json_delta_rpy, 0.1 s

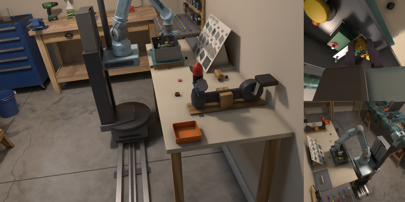R 419 -195 952, 0 0 -100, 87 -49 0, 25. Base. Camera 226 -1924 1539, 1 85 -52, 99 -7 -11

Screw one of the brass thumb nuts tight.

{"arm": {"position": {"x": 2.1, "y": 1.9, "z": 0.0}, "rotation": {"roll": 0.0, "pitch": 0.0, "yaw": -11.9}, "grip": 0.00}}
